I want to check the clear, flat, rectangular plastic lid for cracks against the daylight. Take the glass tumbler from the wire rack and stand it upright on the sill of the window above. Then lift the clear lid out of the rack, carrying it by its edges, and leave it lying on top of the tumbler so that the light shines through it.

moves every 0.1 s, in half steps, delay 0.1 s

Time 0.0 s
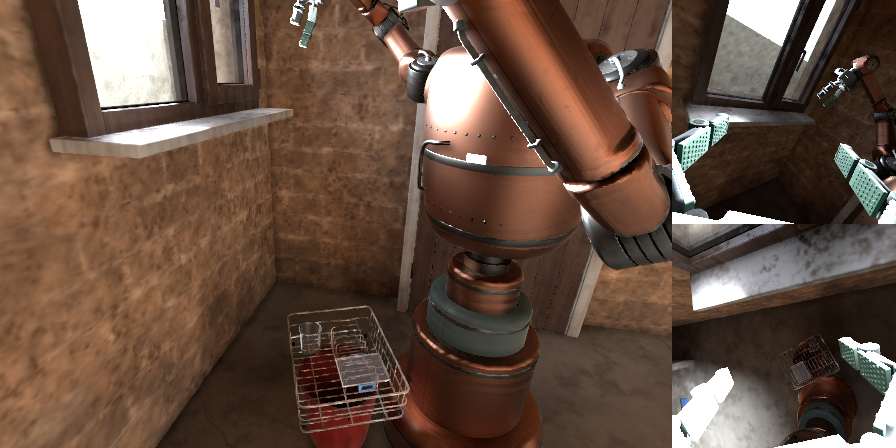C522 R471474539468591474504529596138e544460609 L503472404445508583582485556138e590537347

hold
R494518494498500504500
R484546484494498508500
R472580474490496512500
R464606466488494516500
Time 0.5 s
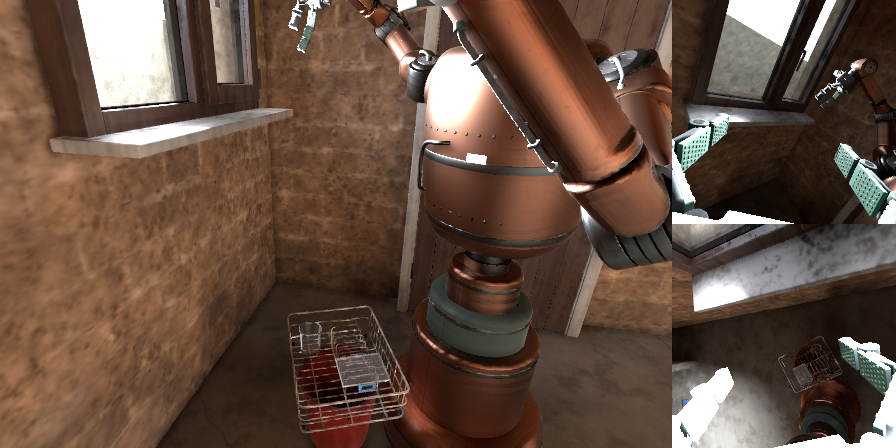C522 R469481537465589471502532595138e547462610 L503472404445508583582485556138e590537347

R458620462486494520500
R458626460486494520500
R458628460484494520500e522528514
R458628462484494520500e510526512
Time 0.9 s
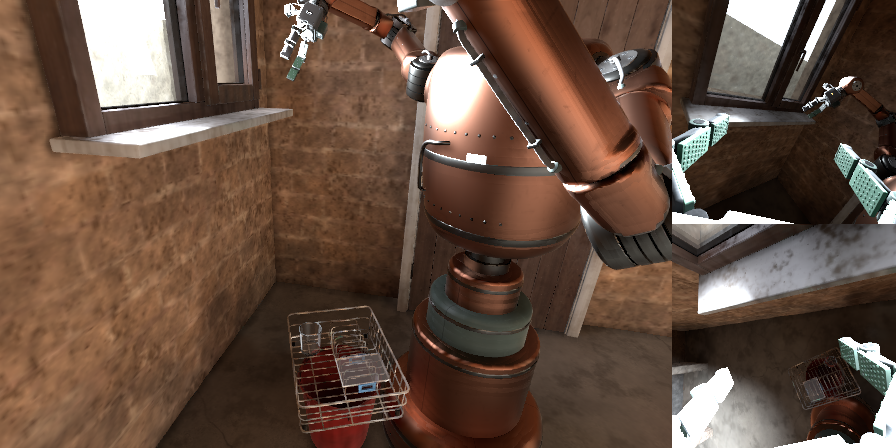C522 R461502530457582463495539592138e553465613 L503472404445508583582485556138e590537347

R460630462484494522500e502524510
R462630464484494522500
R466632468484494522500
R470634472484494522500
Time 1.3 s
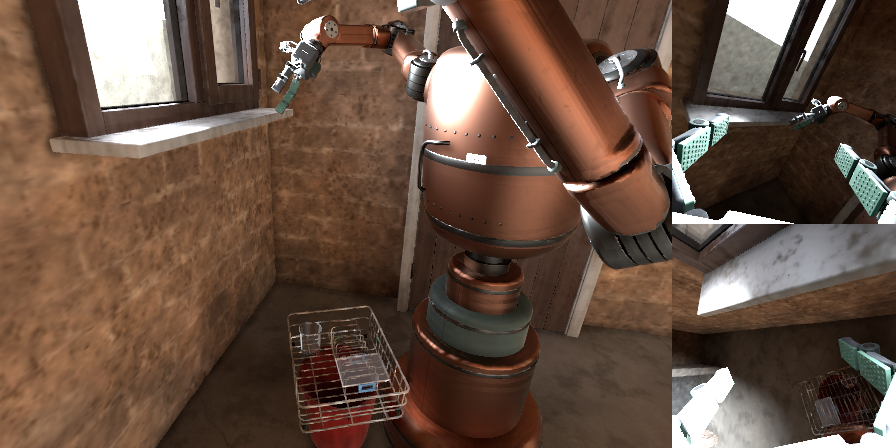C522 R455524524449572453486547587138e551469614 L503472404445508583582485556138e590537347

R474636478486494520500
R478638482486494520500e446522498
R484632488490496516500e436522494
R488622494494498512500e428512486
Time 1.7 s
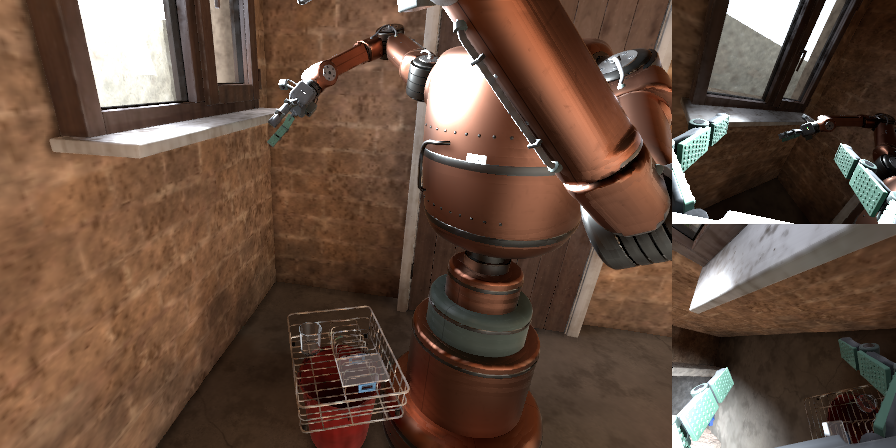C522 R450548520443562446478552582138e543472613 L503472404445508583582485556138e590537347

R492610498498500508500e416488472
R498598502e414478464
R500590506504502502500
R502584510506502500500
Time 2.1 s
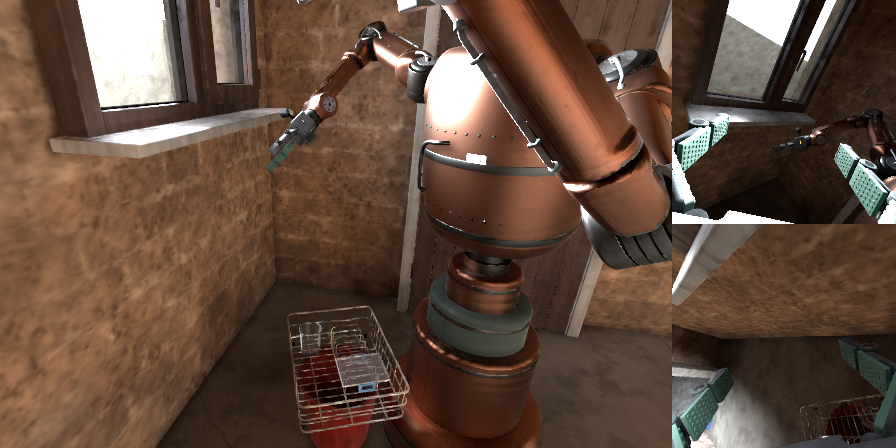C522 R449566519441559445476552582138e529470608 L503472404445508583582485556138e590537347

R504592514510504498500
R510608520512504496500
R518626526516506494500
R524634534516506492500
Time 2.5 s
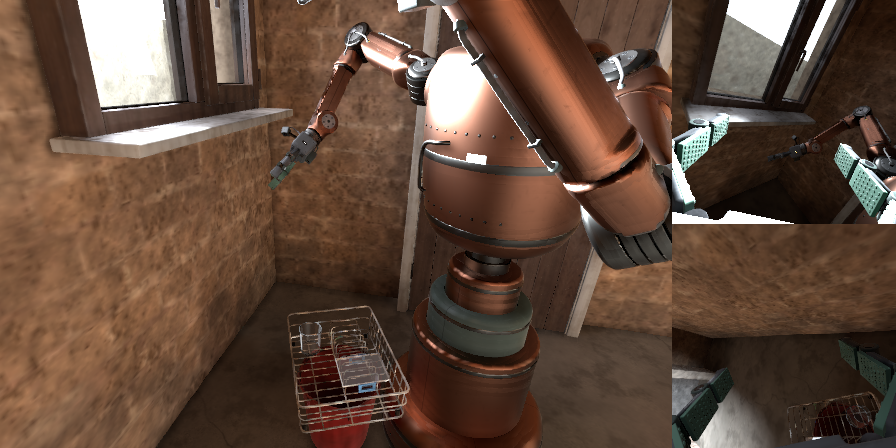C522 R451583522441563450478547585138e517475604 L503472404445508583582485556138e590537347

R532634540518508490500
R536630546518506490500
R544628544518506488500
R548628538516506488500
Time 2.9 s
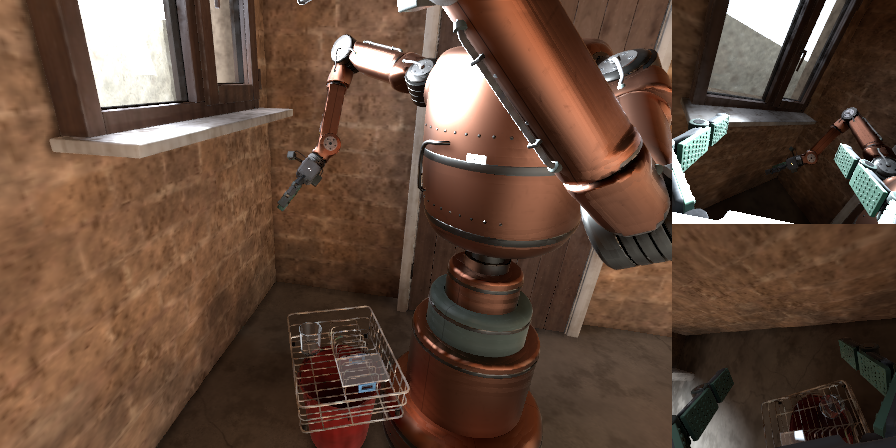C522 R456606529443572459484539591138e507485600 L503472404445508583582485556138e590537347

R552630524516506488500e440578464
R552630510516506490500e440592462
R552628494516508492500
R554628484516510496500
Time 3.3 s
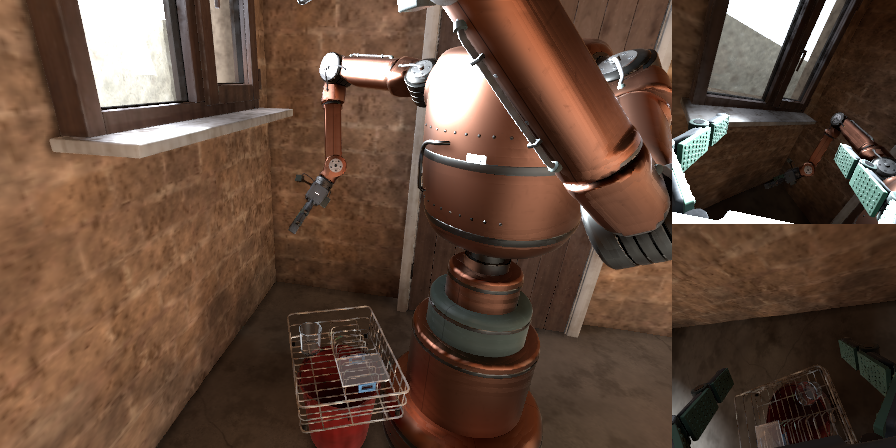C522 R465629532447578467489532594138e497500594 L503472404445508583582485556138e590537347

R556626472514514502500
R556624464514518508500e458652424
R556620454516520512500
R554618448518522514500
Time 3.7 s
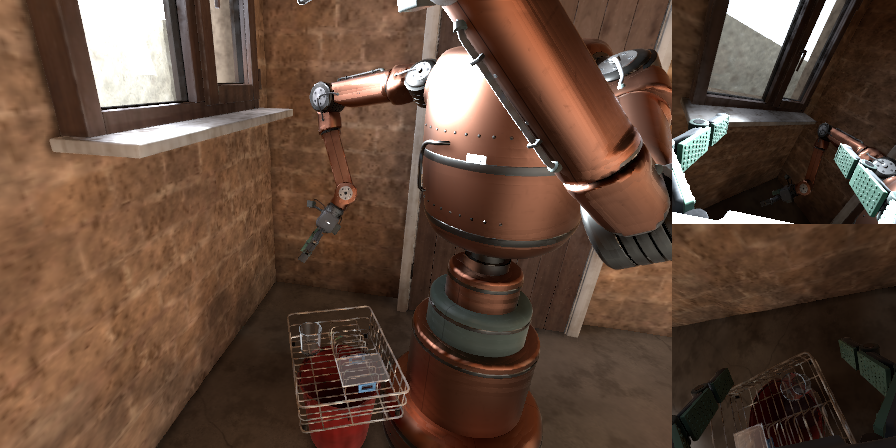C522 R474651527442579479497524597138e490525582 L503472404445508583582485556138e590537347

R552614442520524516500 L502498500
R552612438522524516500
R552608436522524514500e540660382
R550600436522524512500e550642382
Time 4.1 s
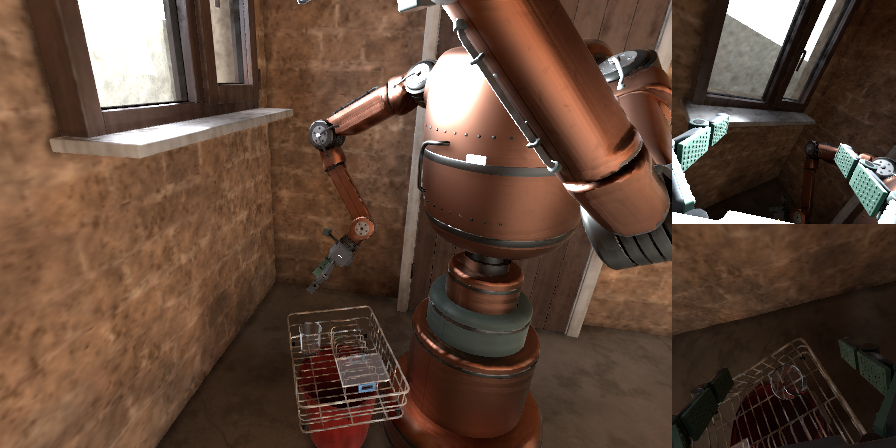C522 R483671517434575497509512599138e493554564 L503472405445508583582485556138e590537346

R544588440520522510500
R538576446518520508500
R530558458514516504500
R518532474
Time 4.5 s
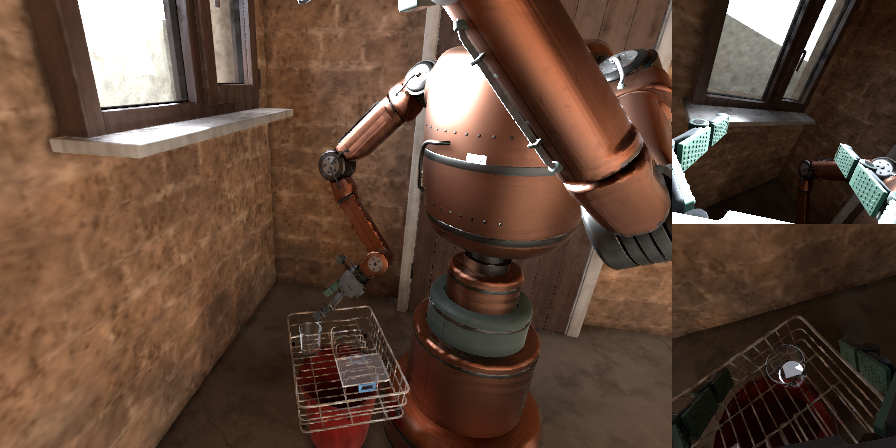C522 R490685507430570513520502598138e503573547 L503472404445508583582485556138e590537347

R508512490504504500500
hold
hold
hold
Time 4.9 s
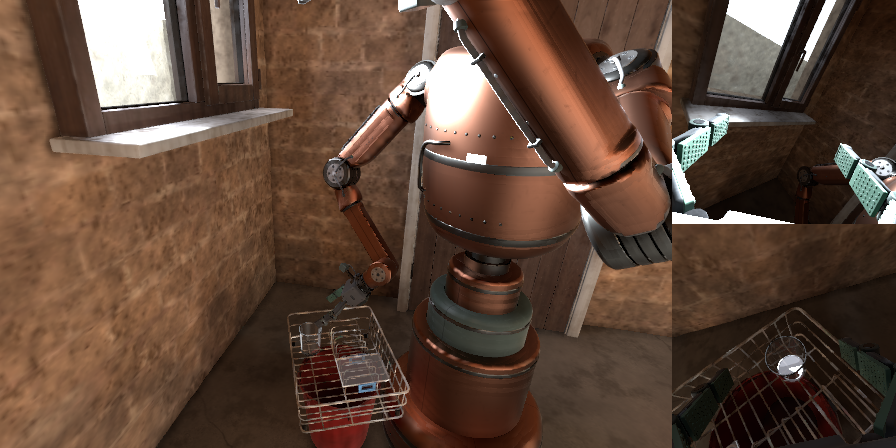C522 R491687506430570516522500598138e505575545 L503472404445508583582485556138e590537347

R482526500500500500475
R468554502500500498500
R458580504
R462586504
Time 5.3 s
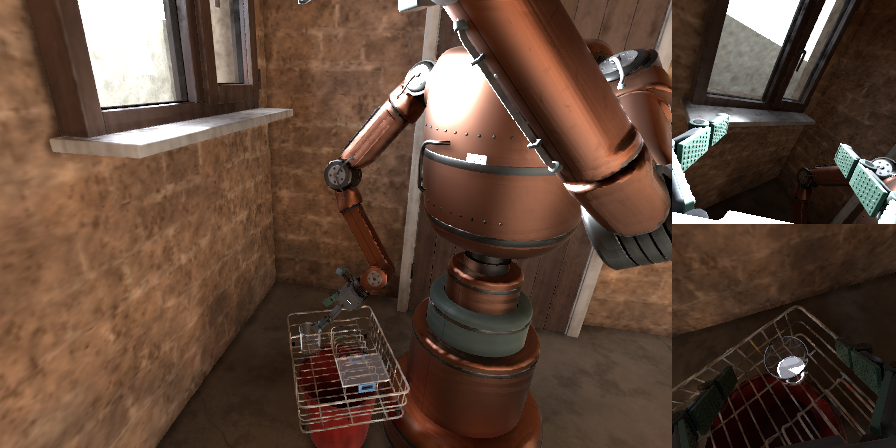C522 R487694506431570516522500598122e507578543 L503472404445508583582485556138e590537347

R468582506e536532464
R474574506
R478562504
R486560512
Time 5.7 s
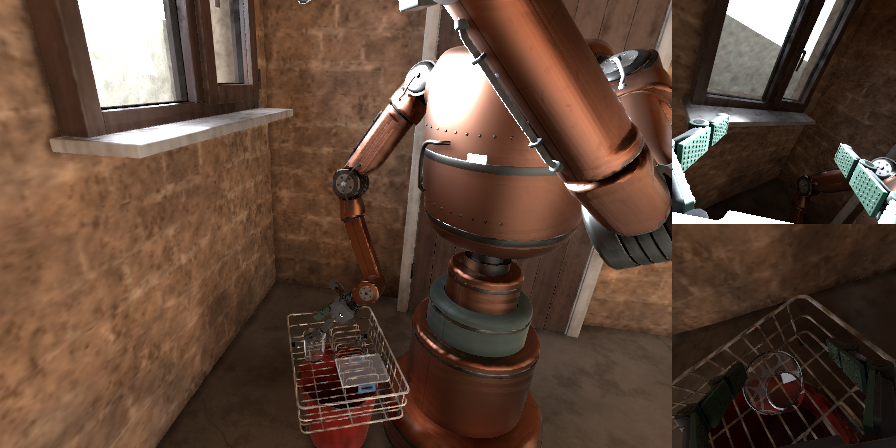C522 R481705505429569513521503598116e513583537 L503472404445508583582485556138e590537347

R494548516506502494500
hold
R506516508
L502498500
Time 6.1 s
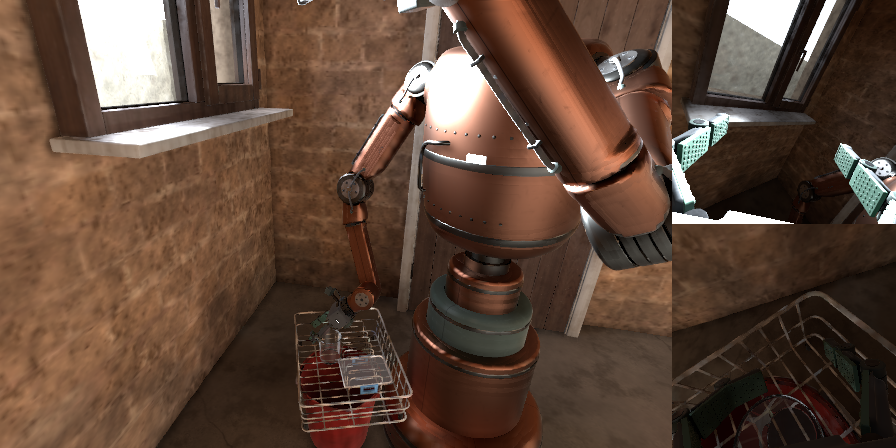C522 R481712507431571515522501597108e517586535 L503472405445508583582485556138e590537347

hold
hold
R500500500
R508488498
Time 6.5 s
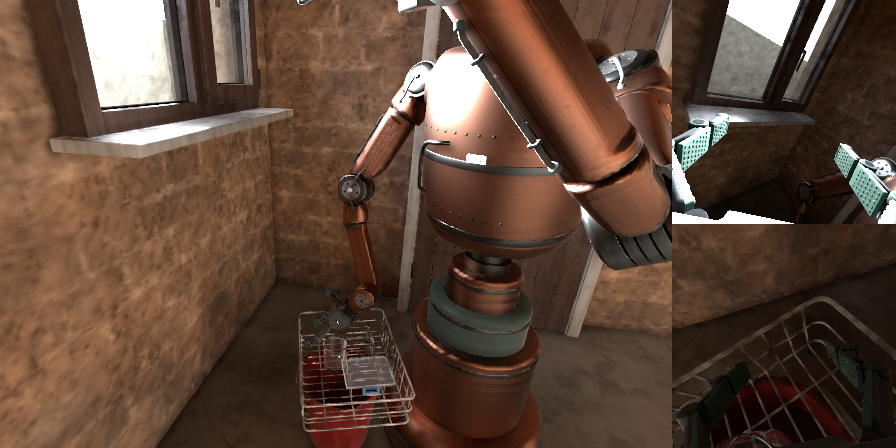C522 R480711507431571516522500597112e517585535 L503472404445508583582485556138e590537347

R522468496
R534446492
R546432488
R554430480500500500500e468474520
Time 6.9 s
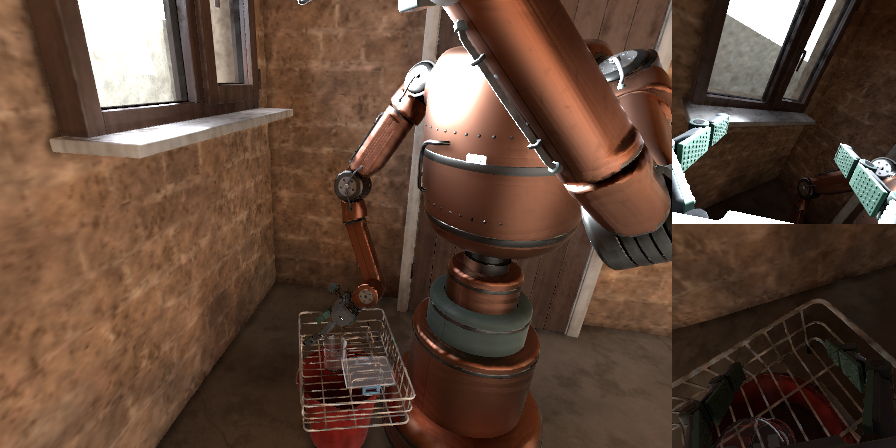C522 R485704506431571515522500598113e512582539 L503472404445508583582485556138e591537347

R560436470500498498500
R564452458500496496500
R566470446500494492500
R566486436498494490500
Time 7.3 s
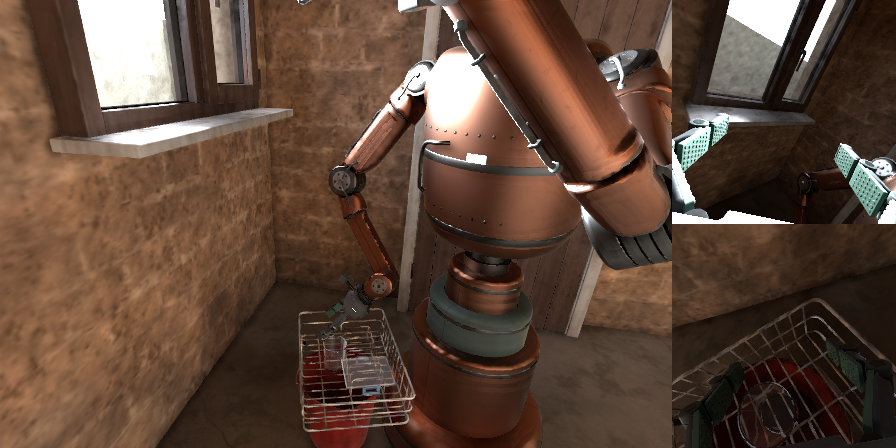C522 R496695500433573514520500598113e510580539 L503472404445508583582485556138e591537347

R564500432498494490500
R550518442498494492500
R528544462e528522460
R504560482
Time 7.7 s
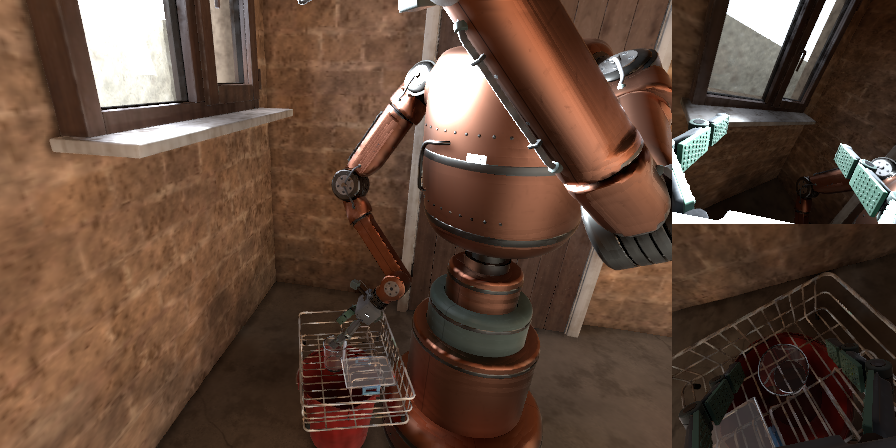C522 R505697490436576511517500599113e513583533 L503472404445508583582485556138e590537347

R490564494
R488554500
R488544502
R492532502
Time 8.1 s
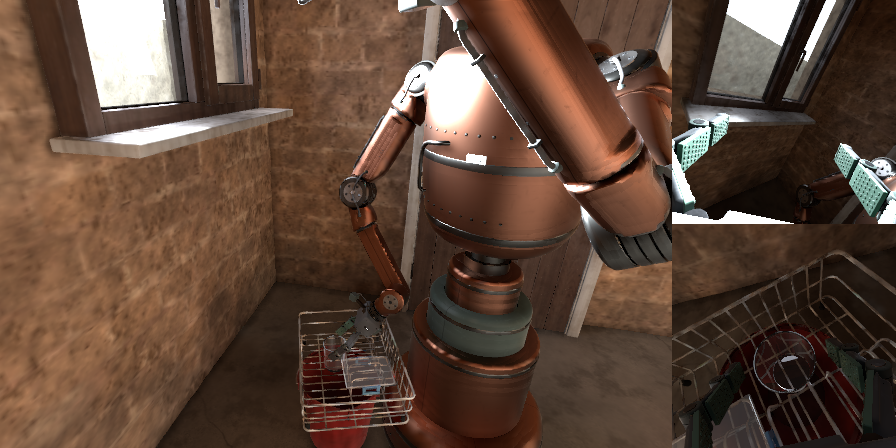C522 R503707489436576511517500599113e519587529 L503472404445508583582485556138e590537347

hold
hold
hold
R500500500500500498500
hold
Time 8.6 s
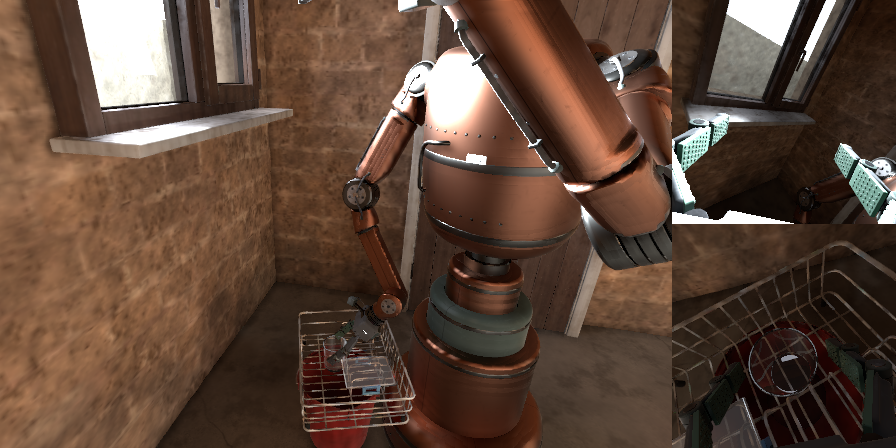C522 R503710489436576511517500599113e521588528 L503472404445508583582485556138e590537347

hold
R500500500500500500460
R500500500500500500460
R500500500500500500460
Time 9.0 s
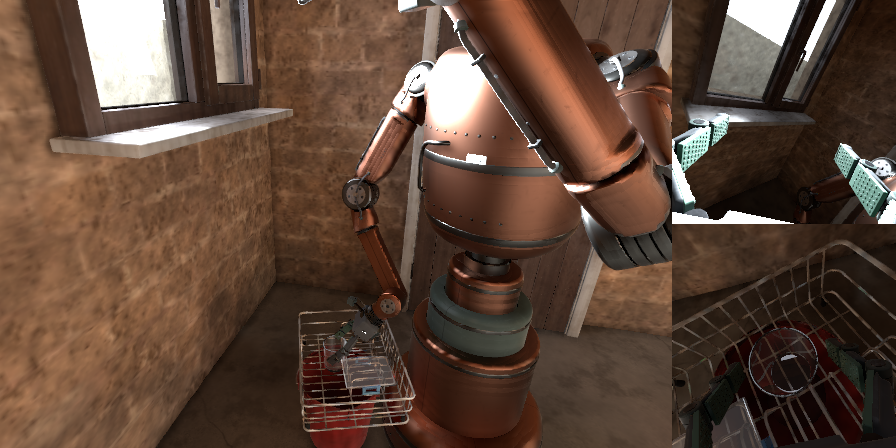C522 R502710489437577511517500599111e520588528 L503472404445508583582485556138e590537347

R502500500500500500462
hold
hold
hold
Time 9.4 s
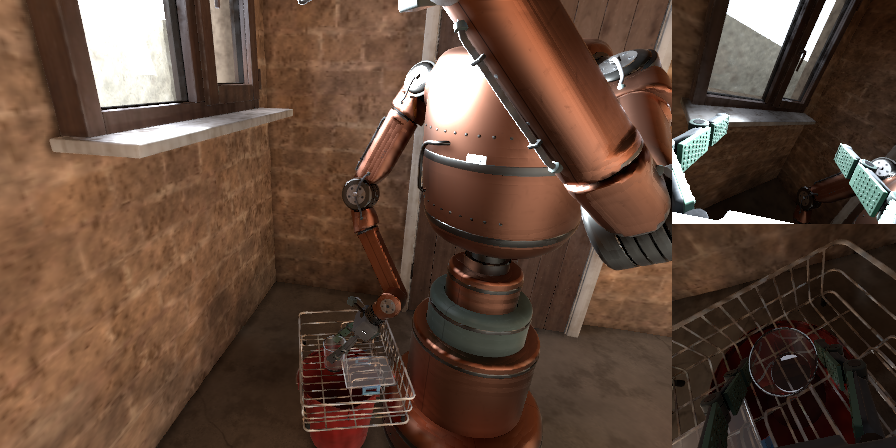C522 R503710489437577511517500599078e520588528 L503472404445508583582485556138e590537347

hold
hold
hold
R496486500
R490462500
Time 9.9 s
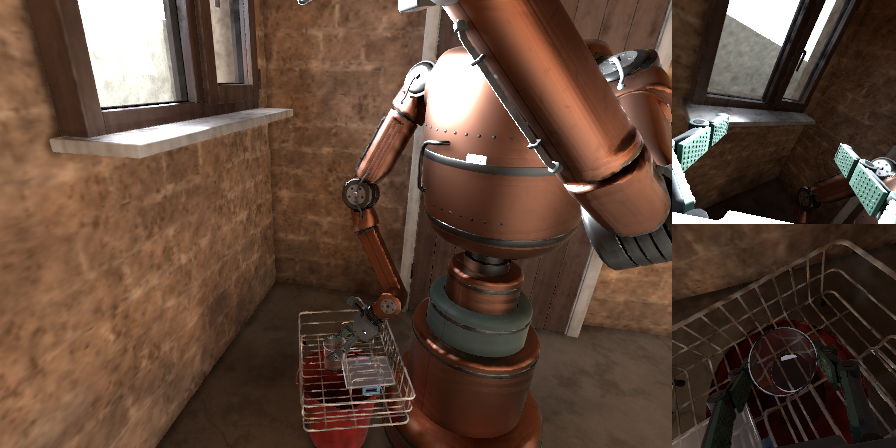C522 R503710489437577511517500599078e520588528 L503472404445508583582485556138e590537347

R478428500
R472398498e422446536
R464378496e414436538
R460370496e416430536
